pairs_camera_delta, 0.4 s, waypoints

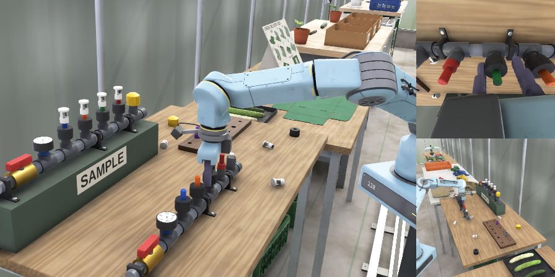R 7 80 1108, -5 93 38, -18 36 -91, 42. Base. Camera 571, 5 -93 -37

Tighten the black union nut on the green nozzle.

position x=-14 y=+0 z=+1 rotation rx=+2.1 ry=-39.1 rz=-15.8 | base forward=+0 left=+0 turn_left=+0.0
